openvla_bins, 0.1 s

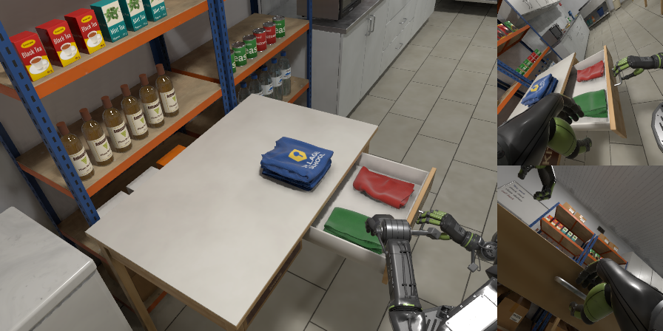R 634 224 1416, -71 3 71, -42 -82 -39, 35, tips 15 22 124, 21 72 125, 4 72 125, -12 72 121, -28 74 109. L 406 228 1164, 10 70 70, -10 71 -70, 40, tips 14 -20 125, 21 -75 125, 4 -74 125, -13 -75 122, -28 -77 110. Base. Camera 1872, -10 -76 -64

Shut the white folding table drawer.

128 128 128 128 128 128 69 128 128 128 128 128 128 128 128 128 128 128 128 128 127 128 128 128 128 128 128 128 107 128 128 128 128 128 128 128 128 128 128 128 128 128 128 128 128 128 128
